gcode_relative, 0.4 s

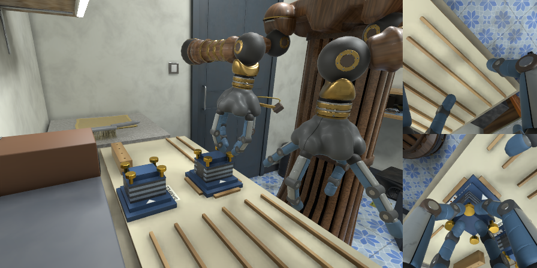R 581 143 144, 10 -8 -99, 100 2 9, 31, tips 0 -25 179, 25 -1 179, 0 25 179, -25 0 179. L 530 409 114, 0 -1 -100, -100 -6 0, 88, tips 0 54 179, 146 0 158, 0 -54 179, -146 0 157. Camera 951 688 391, -42 -85 -31, -90 44 2

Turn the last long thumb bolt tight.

T1 G91 G1 X-1.3 Y0.1 Z-10.3 A-0.1 B-0.1 C0.3 S31.0
T2 G91 G1 X0.0 Y0.0 Z0.0 A0.0 B0.0 C0.0 S88.1
